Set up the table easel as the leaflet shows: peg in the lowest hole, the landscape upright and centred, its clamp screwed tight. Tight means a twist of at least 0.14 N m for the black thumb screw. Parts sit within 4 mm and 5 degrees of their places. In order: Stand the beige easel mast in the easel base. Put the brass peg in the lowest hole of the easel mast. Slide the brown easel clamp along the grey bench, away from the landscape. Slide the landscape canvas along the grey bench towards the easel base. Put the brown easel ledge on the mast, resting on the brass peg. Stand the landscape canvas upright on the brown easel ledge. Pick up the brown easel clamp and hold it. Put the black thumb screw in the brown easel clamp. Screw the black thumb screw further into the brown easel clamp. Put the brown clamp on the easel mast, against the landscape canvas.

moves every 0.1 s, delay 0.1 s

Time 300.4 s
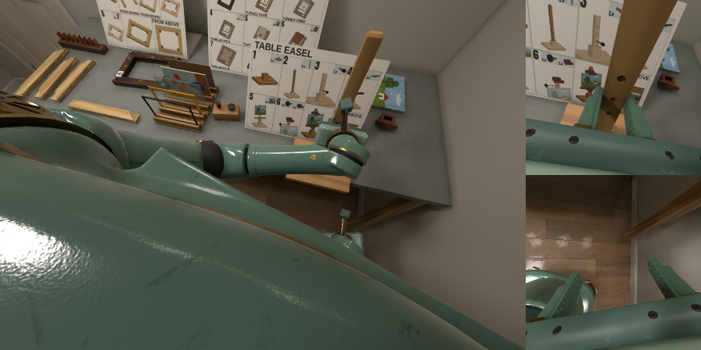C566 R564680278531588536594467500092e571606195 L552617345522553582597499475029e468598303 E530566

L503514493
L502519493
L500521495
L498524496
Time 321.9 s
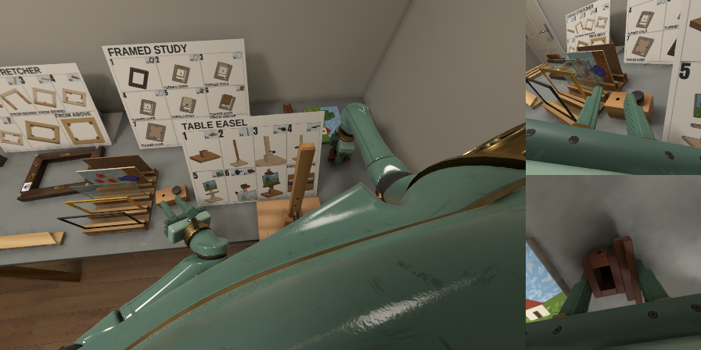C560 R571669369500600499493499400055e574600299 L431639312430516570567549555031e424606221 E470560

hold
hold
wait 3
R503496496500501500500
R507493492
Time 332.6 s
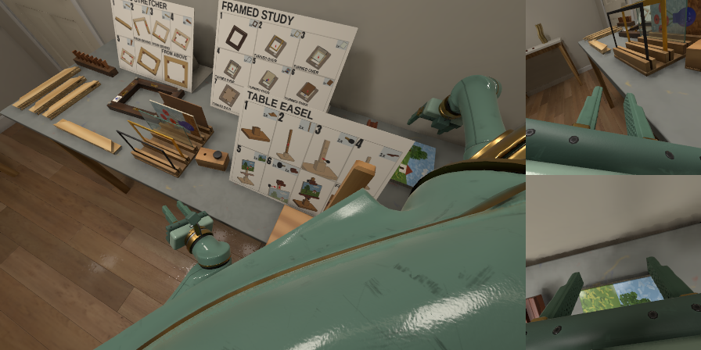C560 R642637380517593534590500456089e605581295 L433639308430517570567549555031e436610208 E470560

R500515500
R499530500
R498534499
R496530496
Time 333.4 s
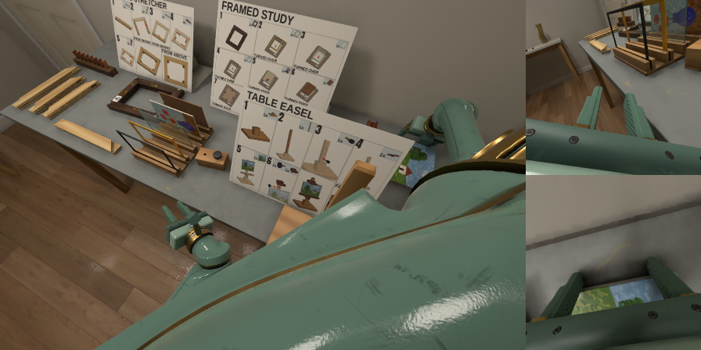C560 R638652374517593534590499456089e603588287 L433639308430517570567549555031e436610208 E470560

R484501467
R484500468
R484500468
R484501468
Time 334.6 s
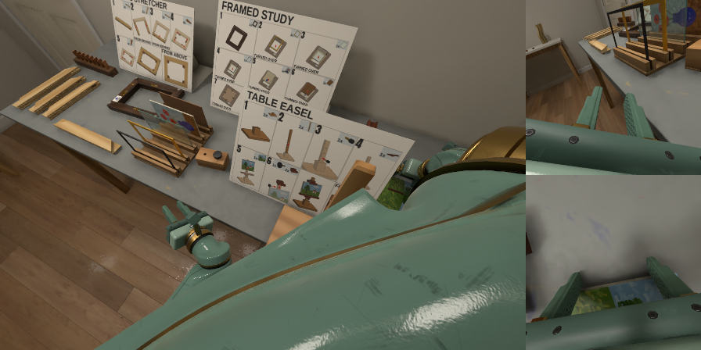C560 R617651330517593534590500456089e595593240 L433639308430517570567549555031e436610208 E470560

R484501468
R484501468
R484501468
R484501468
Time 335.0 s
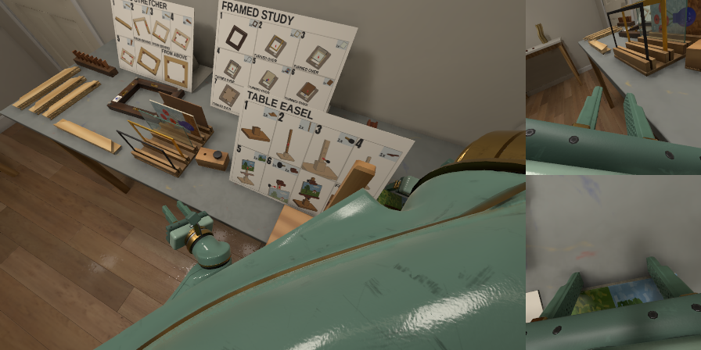C560 R610651316516593534590500456089e589590227 L433639308430517570567549555031e436610208 E470560

R484501468
R484502467
R484501468
R484502468
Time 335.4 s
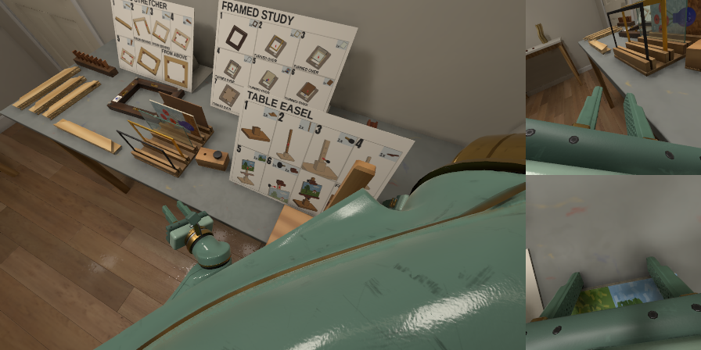C560 R604651303517592534590500456089e580584214 L433639308430517570567549555031e436610208 E470560

R484501468e475486475
R484501468
R487502474
R491501481e494485488
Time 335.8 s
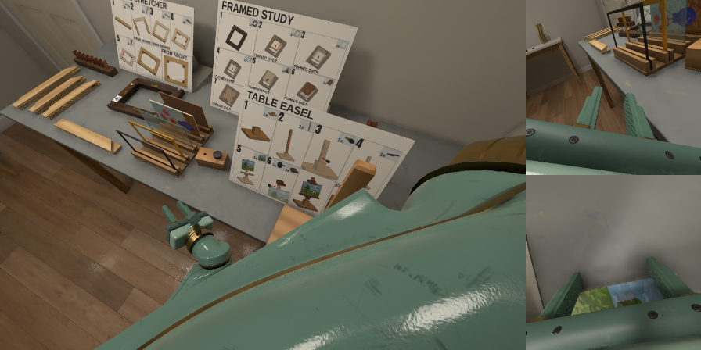C560 R597651289517592534590500456089e570578204 L433639308430517570567549555031e436610208 E470560

R495501489e501489493
hold
hold
hold
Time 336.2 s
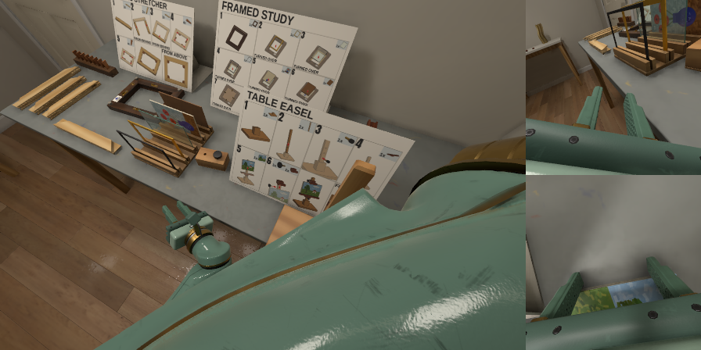C560 R595651286516593534590500456089e570575202 L433639308430517570567549555031e436610208 E470560

R503494507
R507487516
R512482525
R515481530
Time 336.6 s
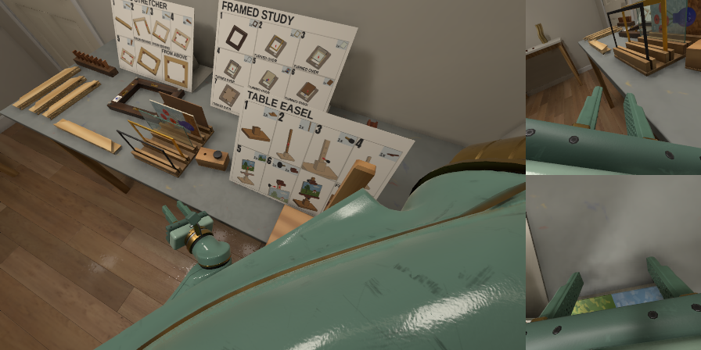C560 R598646293516593534590501456089e576577205 L433639308430517570567549555031e436610208 E470560

R515481532
R515481532
R515481531
R516480531500500500496
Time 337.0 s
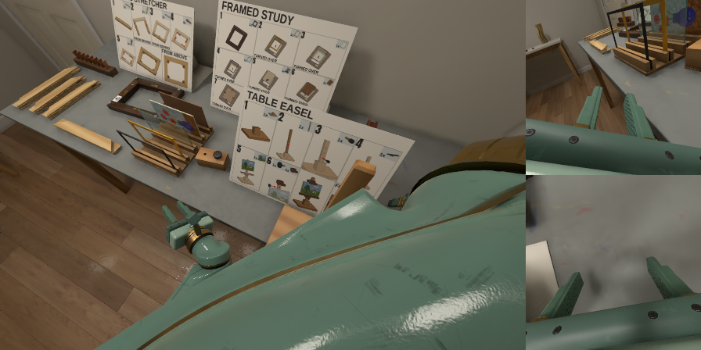C560 R605638306516593534590501456089e590581216 L433639308430517570567549555031e436610208 E470560

R523477531501503500500
R530474530502507500496
R534474529503508500500
R535476530503508501495e524496530
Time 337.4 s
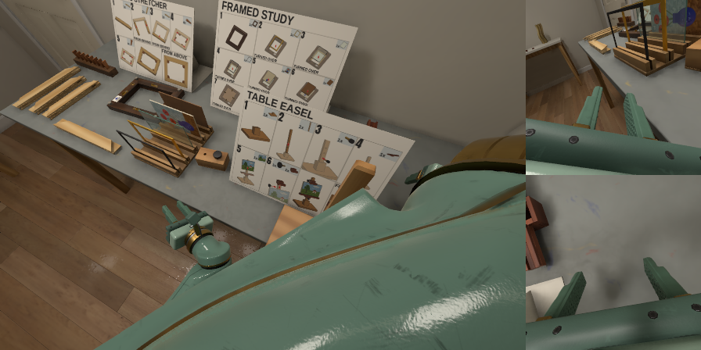C560 R619626322519592535585503447076e603580229 L433639308430517570567549555031e436610208 E470560

R534480531501508502500e524496535
R530486532499507502496
R508499533495502504500
R483511531491497506495
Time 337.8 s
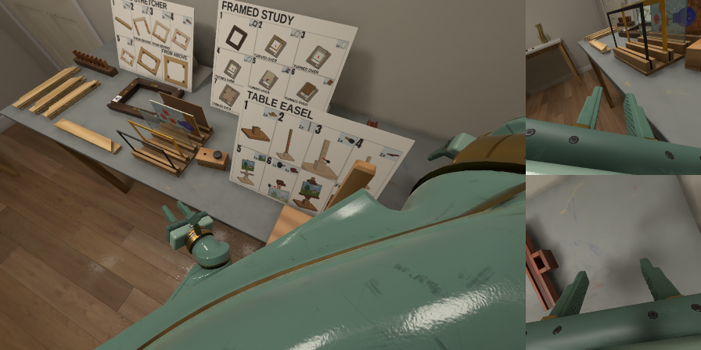C560 R626623336515595529581504442067e613577246 L433639308430517570567549555031e436610208 E470560

R465515526490494505500
R456514520490492504497
R452512516491491504500
R451510516492492503500e502498537
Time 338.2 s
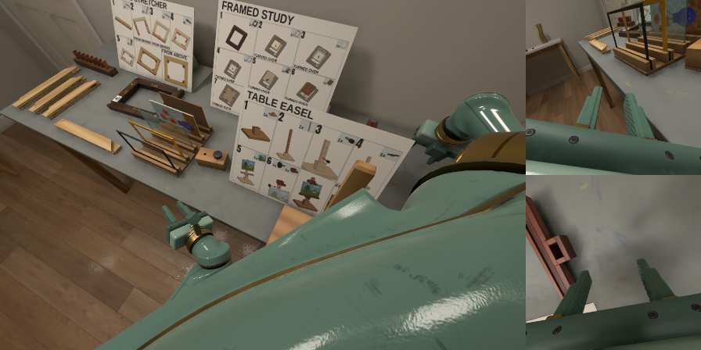C560 R610629344508598517587502450064e617575263 L433639308430517570567549555031e436610208 E470560

R451508517492492503500e499498540
R453506517493492503500
R462504513494493503500
R472502508496495502500
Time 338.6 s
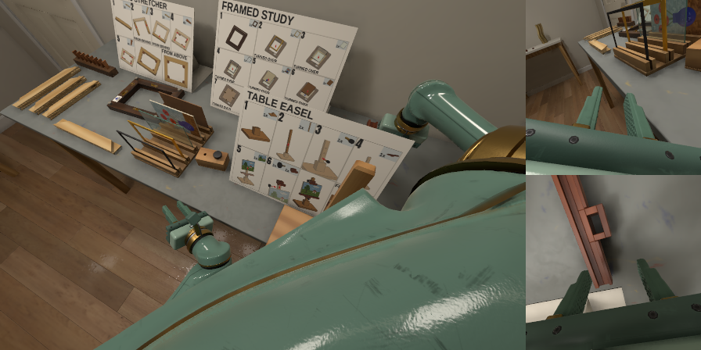C560 R590632351503600506592499460064e617573281 L433639308430517570567549555031e436610208 E470560

R485500504
hold
hold
R500500499500500501500
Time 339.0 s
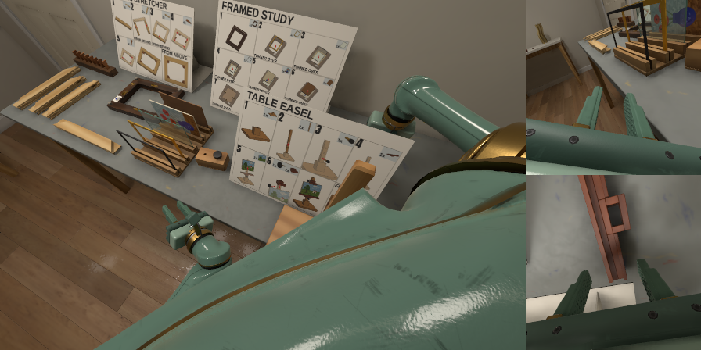C560 R587632352502600505592500462064e616572284 L433639308430517570567549555031e436610208 E470560

hold
R500502500
R499516500500499500500
R499530499
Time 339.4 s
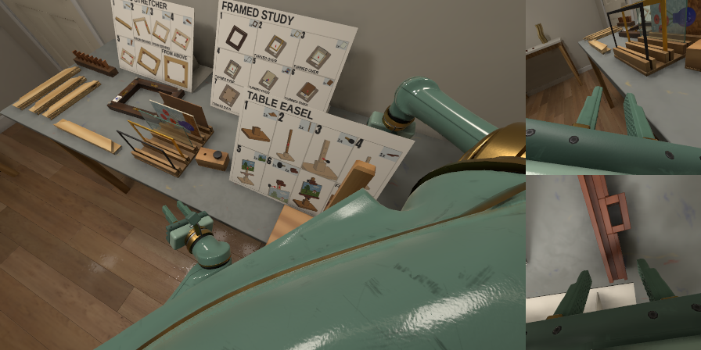C560 R587636352502600505593500462064e615574284 L433639308430517570567549555031e436610208 E470560

R499532500
R500527501e488518496
R500518500e491513496
R500508499
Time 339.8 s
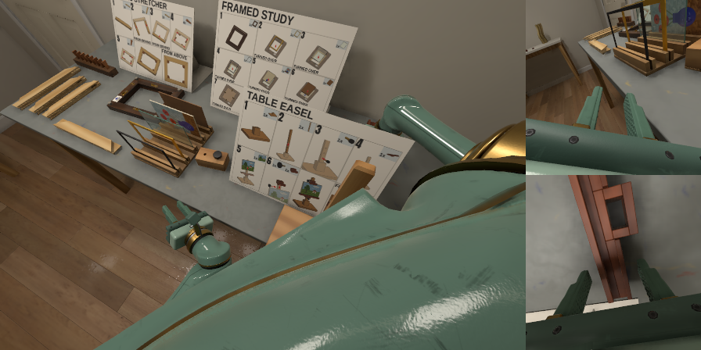C560 R586648352502600505593500463064e611581283 L433639308430517570567549555031e436610208 E470560

R500502500
hold
hold
R500500500500500501460
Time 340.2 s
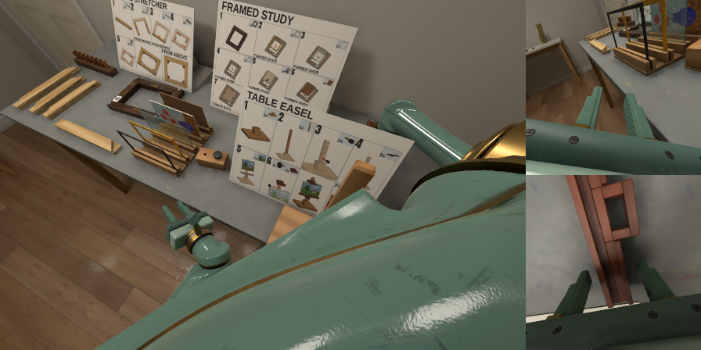C560 R586648352502600505593500463062e611581283 L433639308430517570567549555031e436610208 E470560

R500500499500500501460
R500499499500500500460
R500499500501500500490
R500499500501500500490
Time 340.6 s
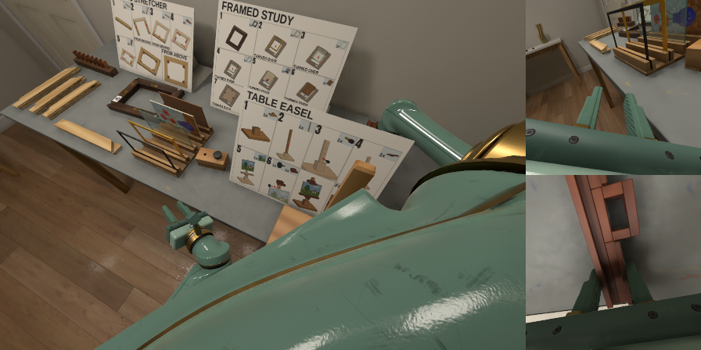C560 R586648352501600505593501463033e611581282 L433639308430517570567549555031e436610208 E470560

R500499500500500500490
hold
hold
hold
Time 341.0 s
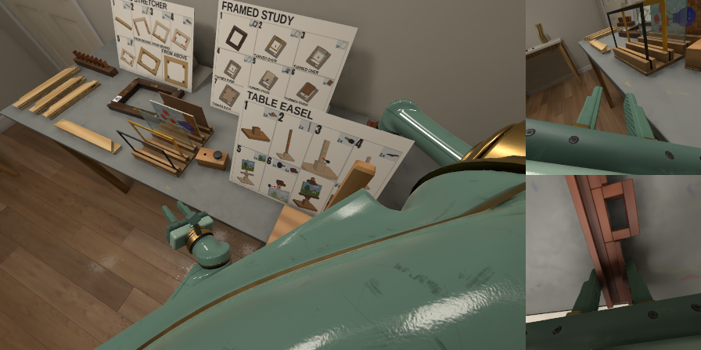C560 R586648352501600505593501463033e611581282 L433639308430517570567549555031e436610208 E470560

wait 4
R499499500
hold
hold
hold
R500494500
R500487500
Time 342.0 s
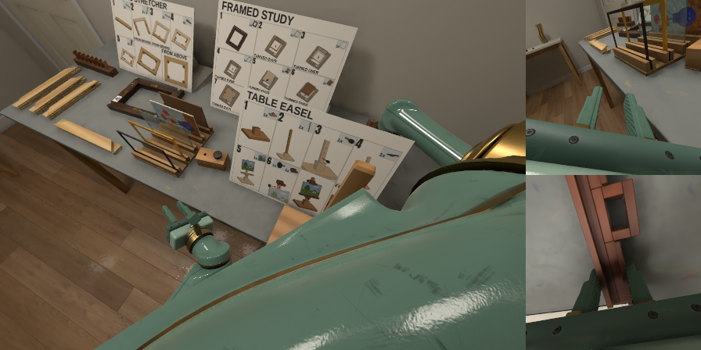C560 R586648352501600505593501463033e611581283 L433639308430517570567549555031e436610208 E470560

R500476499
R502466500
R513465502498500499500
R525468503496500499500e511480506
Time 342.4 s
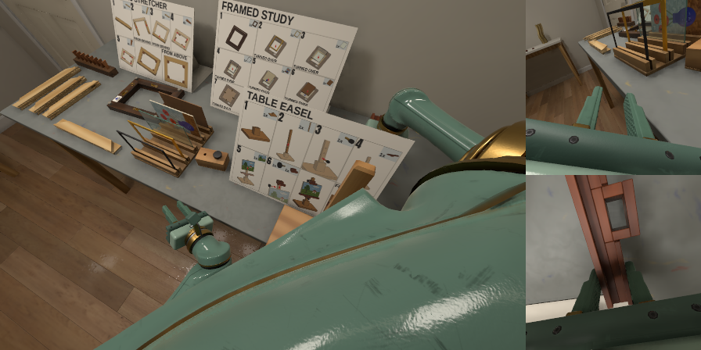C560 R589634353502600505593500463033e616573284 L433639308430517570567549555031e436610208 E470560

R534473498e510486495
R538478492e509491485
R540483492501500500500e505498482
R539486497503500500500
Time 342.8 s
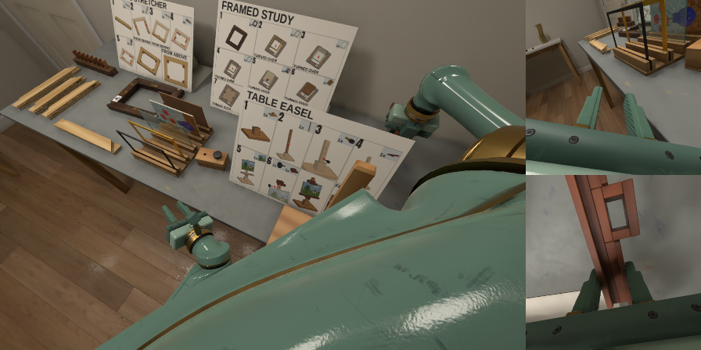C560 R604624351501600503593500463033e619569279 L433639308430517570567549555031e436610208 E470560

R525493499
R509498500
hold
hold
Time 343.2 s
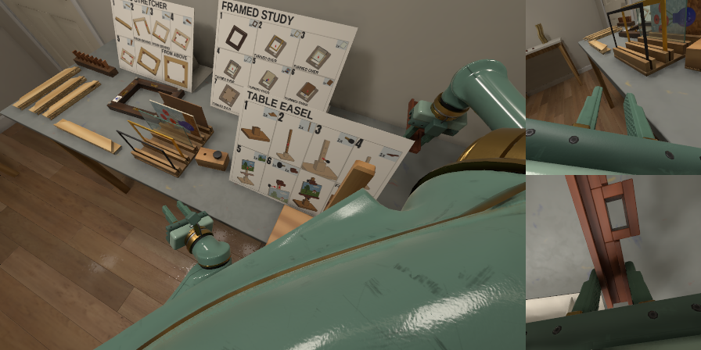C560 R611623351501600505593501463033e620569276 L433639308430517570567549555031e436610208 E470560

hold
B499504496
B497512487
B496520477
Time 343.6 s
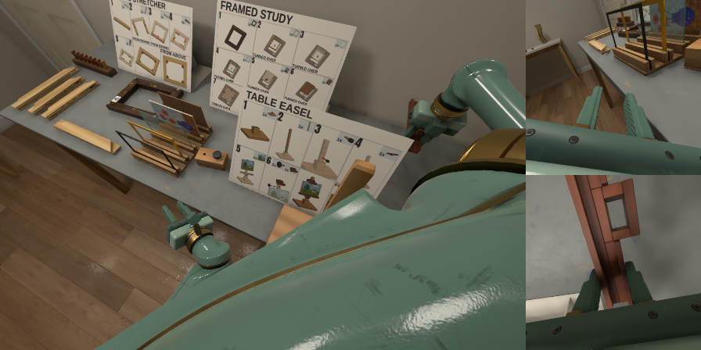C560 R611623351501600504593501463033e619569276 L433639308430517570567549555031e436610207 E470560

B494527468
B493535460
R500499499 B492541454
B491545448
